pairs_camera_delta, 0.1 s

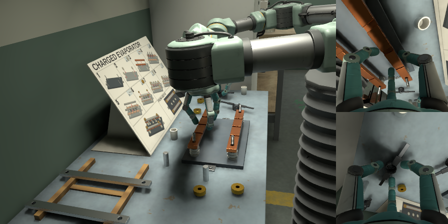R 202 -87 1210, 8 92 39, -30 40 -87, 45, tips 0 -30 146, 26 15 147, -26 15 146. L 109 26 896, 9 92 38, -95 -4 32, 53, tips 0 24 147, 34 -21 146, -33 -21 146. Base. Camera 1289, -8 -92 -39

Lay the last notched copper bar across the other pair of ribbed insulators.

R: position x=+0 y=+3 z=+1 rotation rx=+0.1 ry=+0.0 rz=+0.1 grip=+1 thumb thumb_x=+0 thumb_y=+0 thumb_z=+0 index index_x=+0 index_y=+0 index_z=+0 middle middle_x=+0 middle_y=+0 middle_z=+0 | L: position x=+1 y=-4 z=-3 rotation rx=+0.0 ry=+0.0 rz=-0.1 grip=+13 thumb thumb_x=+0 thumb_y=+14 thumb_z=+0 index index_x=+2 index_y=+0 index_z=+1 middle middle_x=-2 middle_y=+1 middle_z=+1 | base forward=+0 left=+0 turn_left=+0.0
